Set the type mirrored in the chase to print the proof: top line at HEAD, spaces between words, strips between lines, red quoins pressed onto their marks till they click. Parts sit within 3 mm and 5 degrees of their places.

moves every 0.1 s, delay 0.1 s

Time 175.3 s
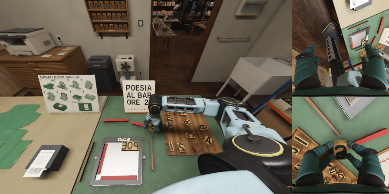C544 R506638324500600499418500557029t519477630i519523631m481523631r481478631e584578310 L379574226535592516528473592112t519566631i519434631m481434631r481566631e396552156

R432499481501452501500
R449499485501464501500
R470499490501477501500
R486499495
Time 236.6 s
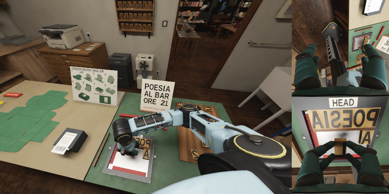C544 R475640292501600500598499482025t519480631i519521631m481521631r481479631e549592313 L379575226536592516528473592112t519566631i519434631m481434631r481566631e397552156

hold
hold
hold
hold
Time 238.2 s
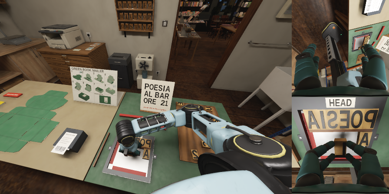C544 R479642292500600501599500483025t519480631i519521631m481521631r481479631e553592313 L379574226536592516528473592112t519566631i519434631m481434631r481566631e397552156

R512523500
R505520499
R502517500
R501513502
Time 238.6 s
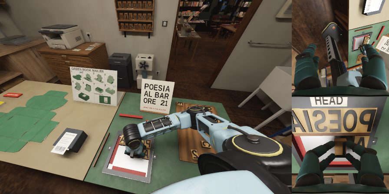C544 R484650292500600500599500483025t519480631i519521631m481521631r481479631e558593311 L379574226536592516528473592112t519566631i519434631m481434631r481566631e396552156

R502509505t500506498i500489496m500489497r500510497
Rt500502499i500496499m500496499r500504499
R502502503t500499500i500501500m500501500r500499500
Rt500498500i500502500m500502500r500498500
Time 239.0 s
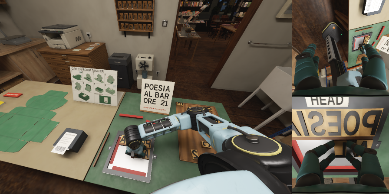C544 R484654293500600500599500483026t519479631i519521631m481521631r481479631e559593311 L379574226536592516528473592112t519566631i519434631m481434631r481566631e396552156

hold
Ri500501500
R501500499499500498500t500498500i500502500m500502500r500498500
R500499500498500490500
R498497500497500481500t500495500i500505500m500504500r500495500e461497505
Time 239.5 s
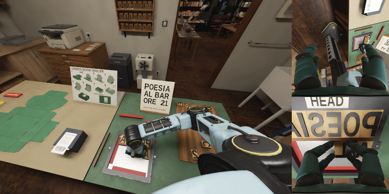C544 R484654294501600500599499483030t519477631i519523631m481523631r481477631e558593311 L379574226536592516528473592112t519566631i519434631m481434631r481566631e396552156

R497495500496500474500m500504500e448489509
R499493499496500474500e448483510
R504494499497500481500m500502500r500498500e467483509
R511496498t500499500e488486508
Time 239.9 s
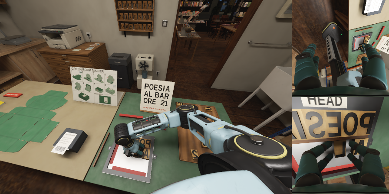C544 R484653293525597496595475484039t519472631i519528631m481527631r481472631e545591313 L379574226536592516528473592112t519566631i519434631m481434631r481566631e396552156

R516498498m500501500e504489507
R518499497e510491507
R515500497e508491506
R510500498e505492505
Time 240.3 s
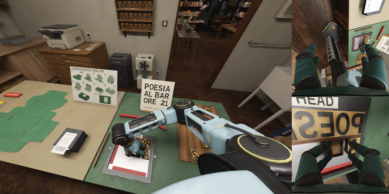C544 R488652293533594495593467484041t519471631i519528631m481528631r481472631e543587315 L379574226536592516528473592112t519566631i519434631m481434631r481566631e396552156

R505500499e502494503
hold
hold
hold
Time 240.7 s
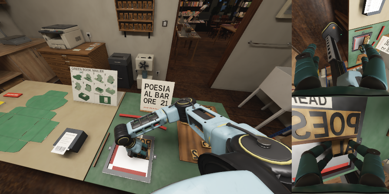C544 R490652292533594495593467484041t519471631i519528631m481528631r481472631e544585317 L379575226536592516528473592112t519566631i519434631m481434631r481566631e397552156

hold
hold
R499499500
R497498500500500501500
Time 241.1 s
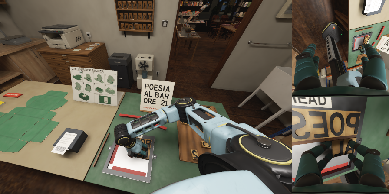C544 R490652292533594494593467484041t519471631i519528631m481528631r481472631e544585317 L379575226536592516528473592112t519566631i519434631m481434631r481566631e396552156

R497489501501500506500
R499481501502501511500t500504500i500495500m500495500r500505500
R506479504504506513500
R515483508505515512500t500504500i500495500r500505500
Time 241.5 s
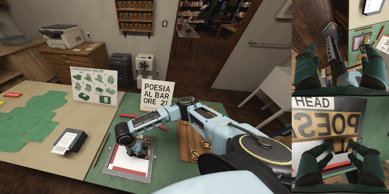C544 R489648293526596496595474483037t519473631i519526631m481527631r481473631e546584317 L379575226536592516528473592112t519566631i519434631m481434631r481566631e397552156

R530487518507530513500t500504500i500495500m500495500r500505500
R544490527508544514500t500504500i500496500m500496500r500504500
R554493533508554514500t500502500i500499500m500499500r500501500
R558496535506558512500t500503500i500495499m500495499r500505499
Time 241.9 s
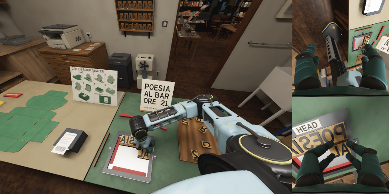C544 R499644299509600498586491449027t519478631i519521631m481521631r481479631e564580318 L379575226536592516528473592112t519566631i519434631m481434631r481566631e397552156

R558498535504559507500i500499500m500499500r500501500
R557499536502559503500t500503500i500495499m500495499r500505499
R556500536501559500500t500499500i500501500m500501500r500499500
R556500536500559499500t500500501
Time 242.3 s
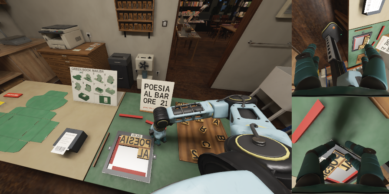C544 R517643311499600500535500406021t519481631i519518630m481518630r481482630e589573309 L379575226536592516528473592112t519566631i519434631m481434631r481566631e396552156

R557500536500559499500m500502501r500498501
R557499536500560499500
R557499536500559499500
R557499536500559499500
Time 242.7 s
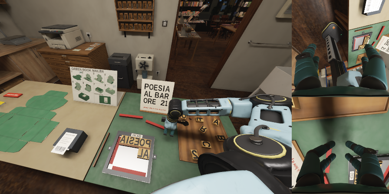C544 R535643323500600500468500405023t519480632i519520631m481520631r481480631e602564299 L379575226536592516528473592112t519566631i519434631m481434631r481566631e396552156

R556500536501559500500
R556500536501559500500
R556500536501559499500
R557500536500559499500
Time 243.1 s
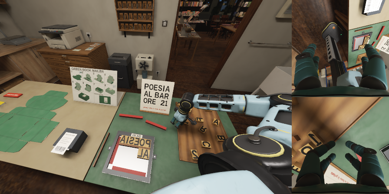C544 R554643335500600500415500447023t519480632i519520631m481520631r481480631e608557293 L379575226536592516528473592112t519566631i519434631m481434631r481566631e396552156

R557501536500559499500
R556503535501559500500
R554505534501557500500
R550506532501553499500
